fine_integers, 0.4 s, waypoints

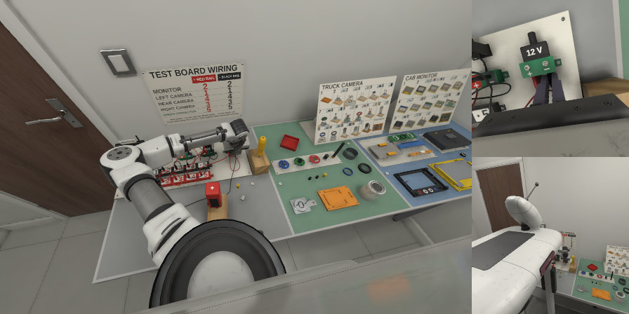R 746 -111 34, 32 0 -95, -1 -100 0, 8. Base. Head -11 52. Camera 244 -15 654, 60 -12 -79, -20 -98 0
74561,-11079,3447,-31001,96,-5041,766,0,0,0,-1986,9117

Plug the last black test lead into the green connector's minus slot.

74569,-11083,3547,-30989,67,-5047,1866,-53,26,1,-1976,9113
